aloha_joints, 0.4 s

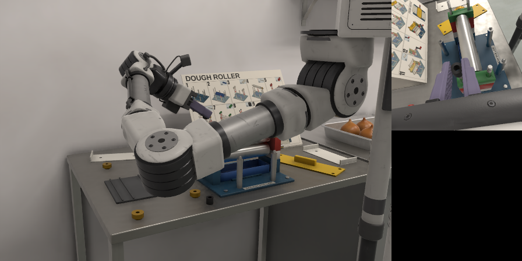R joints -50 72 75 116 -132 -89 -116, 549 -172 195, -59 -58 -56, -70 71 0, 16. Torso joints 688. Base. Camera 266 776 400, 30 -92 -25, -95 -31 0
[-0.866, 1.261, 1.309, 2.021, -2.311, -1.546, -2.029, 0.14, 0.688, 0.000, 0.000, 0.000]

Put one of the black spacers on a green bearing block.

[-0.879, 1.230, 1.347, 2.024, -2.272, -1.543, -2.005, 0.00, 0.688, 0.000, 0.000, 0.000]
